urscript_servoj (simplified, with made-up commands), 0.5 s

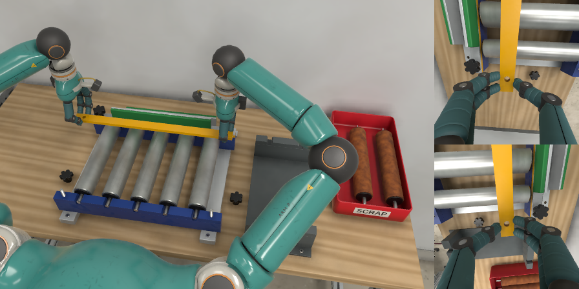R joints 156 72 -93 96 120 -99 57, 500 -178 169, 6 1 -100, 100 -1 6, 18, tips 0 -17 145, 12 18 146, -12 18 146. L joints 145 76 -78 96 -65 107 -125, 500 215 169, 4 0 -100, -100 0 -4, 18, tips 0 18 145, 12 -17 146, -12 -17 146. Torso joints 308. Base. Camera -211 -262 920, 66 10 -74, 15 -99 1
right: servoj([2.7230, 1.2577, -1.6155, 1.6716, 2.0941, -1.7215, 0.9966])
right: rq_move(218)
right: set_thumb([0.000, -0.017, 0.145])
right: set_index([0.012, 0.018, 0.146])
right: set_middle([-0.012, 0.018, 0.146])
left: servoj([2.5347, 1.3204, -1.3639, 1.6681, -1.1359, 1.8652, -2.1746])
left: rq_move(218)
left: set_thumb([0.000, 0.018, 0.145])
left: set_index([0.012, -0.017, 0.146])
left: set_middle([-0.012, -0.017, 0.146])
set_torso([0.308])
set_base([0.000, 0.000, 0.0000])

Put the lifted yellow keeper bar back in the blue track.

right: servoj([2.7048, 1.4537, -1.4053, 2.1416, 2.2176, -1.7256, 1.3303])
right: rq_move(249)
right: set_thumb([0.000, 0.004, 0.135])
right: set_index([0.012, 0.002, 0.140])
right: set_middle([-0.012, 0.001, 0.140])
left: servoj([2.6149, 1.5397, -1.3171, 2.1392, -0.9378, 1.8059, -1.8923])
left: rq_move(248)
left: set_thumb([0.000, -0.001, 0.137])
left: set_index([0.012, 0.000, 0.140])
left: set_middle([-0.012, -0.003, 0.140])
set_base([0.000, 0.000, -0.0001])
